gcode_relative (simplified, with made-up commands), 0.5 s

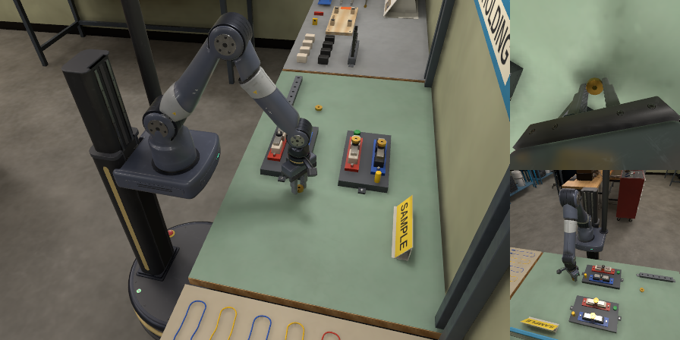R 483 19 867, 1 0 -100, -57 -82 0, 29. Base. Camera 657 -912 1816, -24 70 -67, 96 27 -6

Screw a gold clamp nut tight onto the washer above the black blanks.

G91 G1 X-9.5 Y70.6 Z80.1 A-0.2 B0.1 C21.2 S19.0
